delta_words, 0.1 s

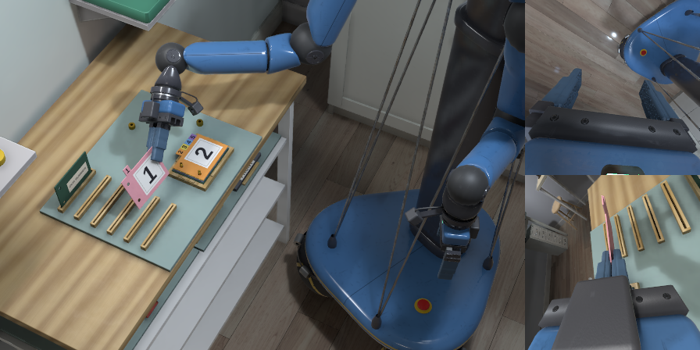R -246 1496 1251, -16 52 -84, -76 47 44, 6. L 368 1502 996, -3 100 -1, 11 1 99, 94. Base. Camera 1607, 0 78 62, 100 0 0

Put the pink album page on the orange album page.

R right 17 down 2 away 17 tipnear 4 cw 1 tipright 9 close 6 B500500500
